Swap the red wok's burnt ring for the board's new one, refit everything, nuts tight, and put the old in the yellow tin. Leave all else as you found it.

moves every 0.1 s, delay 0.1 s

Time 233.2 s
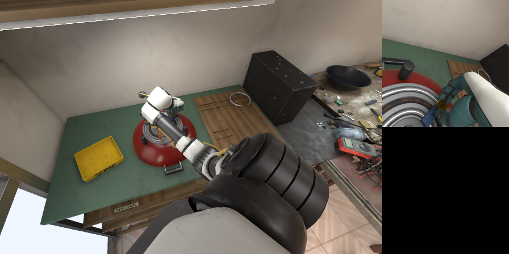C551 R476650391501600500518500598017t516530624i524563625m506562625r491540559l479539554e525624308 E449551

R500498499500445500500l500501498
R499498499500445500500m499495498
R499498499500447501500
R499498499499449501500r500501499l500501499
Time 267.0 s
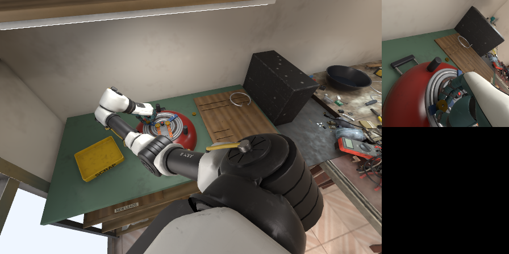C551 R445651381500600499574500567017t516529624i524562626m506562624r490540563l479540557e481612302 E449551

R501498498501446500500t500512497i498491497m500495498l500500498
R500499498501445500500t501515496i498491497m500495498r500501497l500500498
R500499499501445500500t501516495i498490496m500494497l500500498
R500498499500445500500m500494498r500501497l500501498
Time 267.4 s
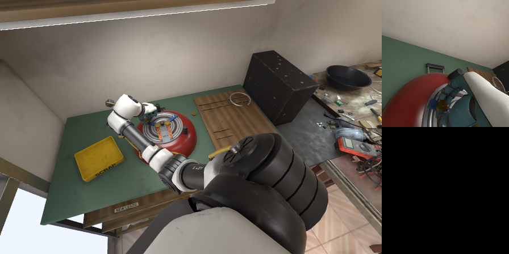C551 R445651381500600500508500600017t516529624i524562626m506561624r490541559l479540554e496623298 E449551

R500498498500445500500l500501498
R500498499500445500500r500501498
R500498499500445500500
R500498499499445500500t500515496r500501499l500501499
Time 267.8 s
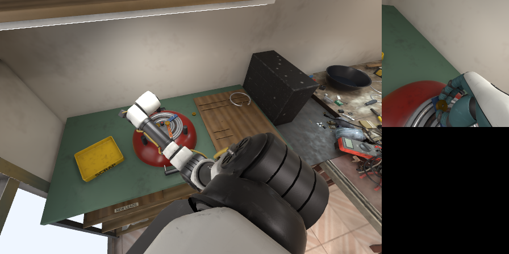C551 R444651381501600500437500577016t516530624i524562625m506561625r490542557l478541552e511624306 E449551

R501498499499445500500
R501498499499446501500
R501498499499445501500
R501498499499445500500
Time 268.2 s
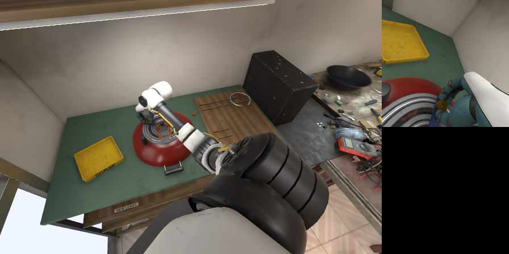C551 R444651381501600501401500513017t516530624i524562625m506561625r490542556l478542551e515615319 E449551

R501498499499446500500
R501498499499453500500
R501498499499463500500
R501498499499479500500
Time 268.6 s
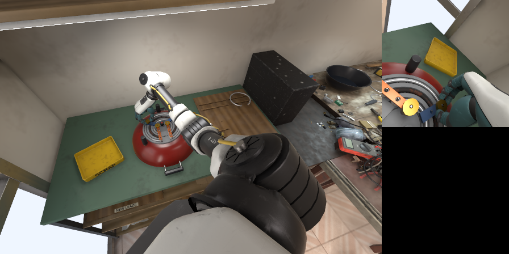C551 R444651381500600501416500446016t516530624i524562625m506561625r490542556l478542551e501602328 E449551

R501498498499492499500
hold
hold
R501498499
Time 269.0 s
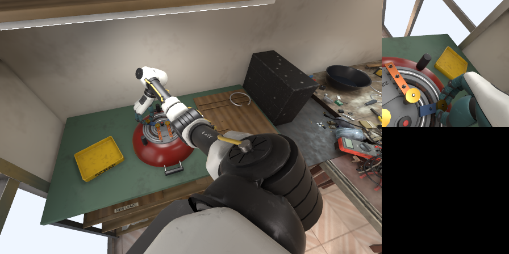C551 R444651381500600500423500436016t516530624i524562625m506561625r490542556l478542551e499600329 E449551

Rt499515495r500501499
R501498499500502500500t499508498i499495499m500497499
R501497499500506500500t501500500i500499500m500499500r500499500
R501496499500516500500t500498500i500502500m500502500r500499501
R501496499500530500500t500496500i500504500m500504500
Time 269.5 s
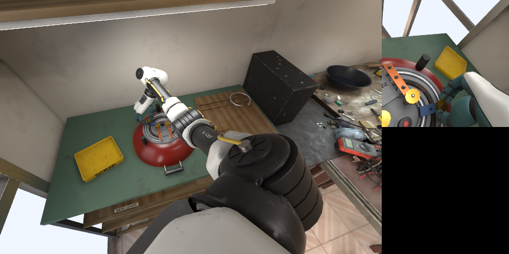C551 R445650381500600500420500441019t516529624i524563626m506562625r490542556l478542551e502602328 E449551

R501496498500541500500t500496500
R501496497500548500500t500498500
R499496497500553500500
R499496497500555501500
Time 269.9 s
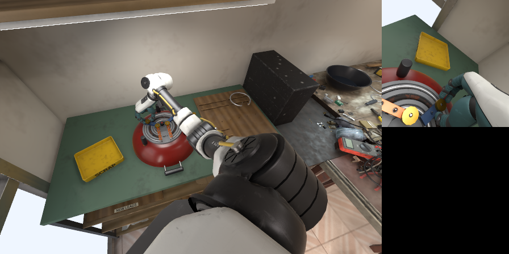C551 R445650381501600500400501495026t516525624i524567626m506566625r490542556l478542551e515615320 E449551

R498496498500556501500i500501500m500502500r500500501l500500501
R499497499500556500500r500499502l501499504
R499498499500556499500t499500500m500502500r500499506l500499503
R499499499501556499500r500499504l501498505
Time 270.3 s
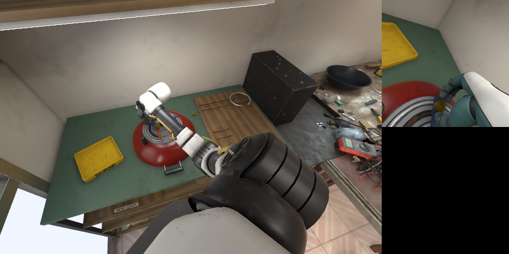C551 R445649381500600499426500567027t516525624i524568626m506567625r490541558l478541553e511624306 E449551

R500500498501556499500l500500503
R500500498500556499500r500500502l500500502
R499500499500556499500l500500502
R499500499500556499500r500500502
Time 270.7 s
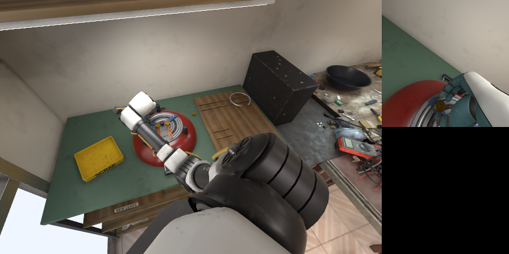C551 R445649381499600500494500600028t515525624i524568626m506568625r490541563l478540557e495623298 E449551

R499501499500557499500r500500502
R499501498499557499500r500500502l501500501
R499500498499555499500
R500499498500547499500r500500501l500499501
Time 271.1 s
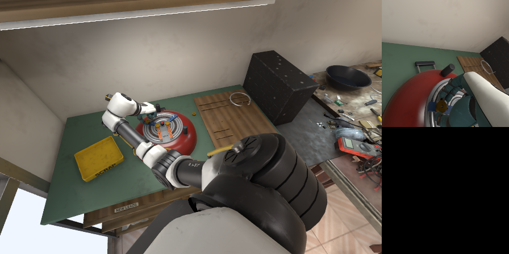C551 R445650381499600499566501575028t515525624i524568626m506568625r490541565l479540559e480611304 E449551

R501499498500537499500
R501499498500521500500
R501497498500509500500
R501498498
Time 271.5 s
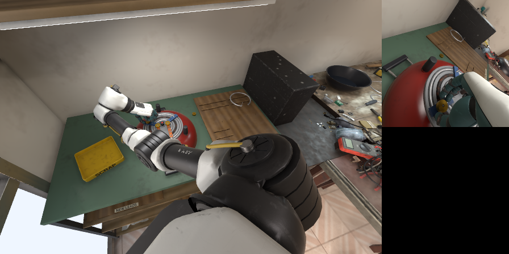C551 R445651381500600500592500540028t515525624i524568626m506568625r490541566l478539560e474601309 E449551

hold
hold
Rt500505500i500494500m500495500
R500498499500499500500
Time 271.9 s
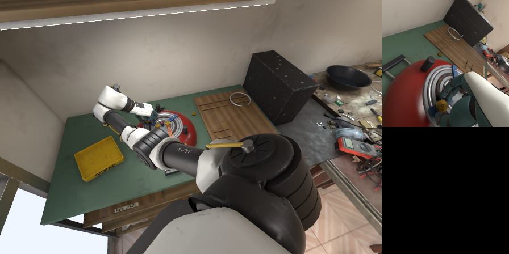C551 R445651381500600500592500539027t515525624i524568626m506568625r490541566l478539560e473601309 E449551

Ri500493499m500495500
R500498498500499500500t500499500m500495500
R501498498500498500500t500506499i499497499m500498499l501500499
R500498498500497500500t501512497i499495499m500497498r500500497l501500497
